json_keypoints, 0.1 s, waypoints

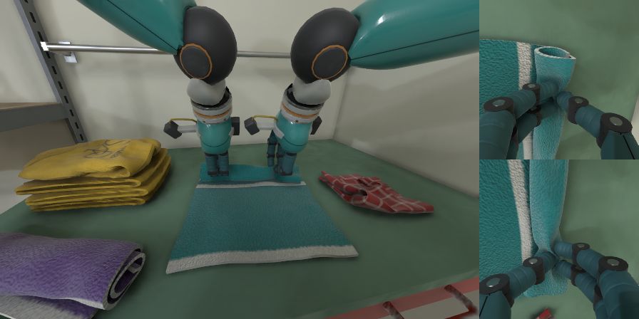R 542 -87 908, 51 4 -86, 86 8 51, 0, tips 0 -12 145, 12 4 146, -12 3 147. L 537 45 907, 50 3 -86, 86 6 50, 0, tips 0 6 146, 12 -9 147, -12 -8 147. Base. Head 0 24. Camera 200 0 1071, 91 0 -41, 0 -100 0
{"right": {"points": [481.0, -92.0, 1011.6, 533.3, -87.7, 903.2, 550.4, -86.0, 913.4], "thumb": [0.0, -11.8, 144.9], "index": [11.5, 3.5, 146.3], "middle": [-11.5, 2.6, 147.3]}, "left": {"points": [477.3, 41.5, 1011.2, 546.1, 45.2, 912.5, 528.9, 44.0, 902.4], "thumb": [0.0, 6.4, 146.1], "index": [11.5, -8.8, 146.7], "middle": [-11.5, -8.3, 147.0]}, "base": [0.0, 0.0, 0.000], "head": [-0.002, 0.418]}

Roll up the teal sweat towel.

{"right": {"points": [446.2, -95.0, 995.0, 518.0, -89.0, 898.4, 532.9, -87.5, 911.7], "thumb": [0.0, -1.3, 140.5], "index": [11.5, -4.1, 142.7], "middle": [-11.5, -8.0, 142.0]}, "left": {"points": [442.5, 38.8, 994.0, 528.8, 44.6, 910.2, 513.7, 43.4, 897.0], "thumb": [0.0, -5.5, 139.9], "index": [11.5, -0.2, 143.4], "middle": [-11.5, 1.1, 143.0]}, "base": [0.0, 0.1, 0.000], "head": [-0.001, 0.406]}
